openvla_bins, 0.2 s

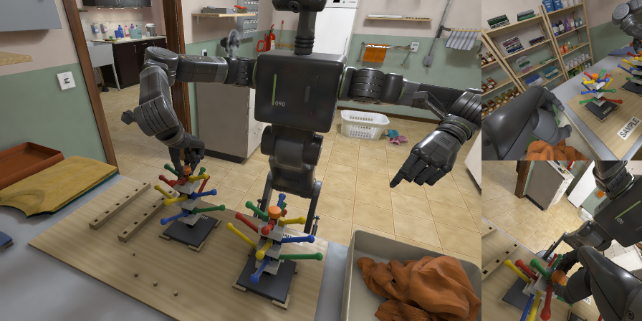R -158 22 740, -3 86 51, 38 -46 80, 23, tips 14 29 124, 24 66 125, 7 66 125, -10 40 63, -21 39 57. L 358 45 596, -43 77 47, 60 -14 78, 18, tips 15 -24 124, 16 -70 125, 6 -44 74, -10 -40 66, -22 -39 60. Base. Camera 644, 2 -86 -50

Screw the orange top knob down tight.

128 128 128 126 195 167 21 128 124 130 128 130 129 128 130 129 128 128 127 128 128 127 128 128 128 128 128 128 47 128 128 128 128 128 128 128 128 128 128 128 128 128 128 128 128 128 128
